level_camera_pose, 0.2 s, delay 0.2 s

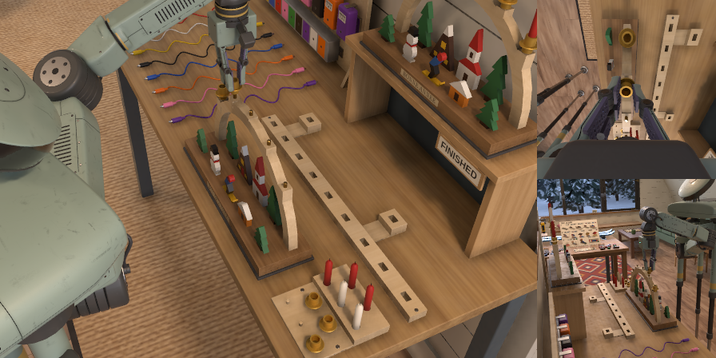R -67 727 1072, 0 100 0, 90 0 43, 18. Base. Camera 1004, 0 69 72, 100 -1 0
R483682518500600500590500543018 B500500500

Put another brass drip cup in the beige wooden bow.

R483684518500600500590500543000
